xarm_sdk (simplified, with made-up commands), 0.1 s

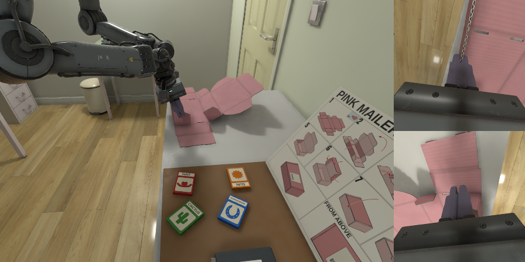R 332 -163 94, 32 0 -95, -95 -1 -32, 5. L 305 64 58, 1 1 -100, 100 1 1, 2. Base. Camera 268 -838 495, 15 80 -58, 98 -18 0
right.set_servo_cartesian([331.8, -163.2, 94.3, -161.3, -0.1, -89.4])
right.set_gripper_position(43)
left.set_servo_cartesian([304.8, 64.1, 57.7, 179.5, -0.8, 90.5])
left.set_gripper_position(21)
base.move(0.0, 0.0, 0.0)

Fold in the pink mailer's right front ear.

right.set_servo_cartesian([313.4, -188.3, 88.6, -152.1, 0.3, -89.4])
right.set_gripper_position(67)
left.set_servo_cartesian([303.9, 64.2, 55.0, 179.9, -0.1, 90.4])
left.set_gripper_position(0)
base.move(-0.1, 0.0, 0.0)
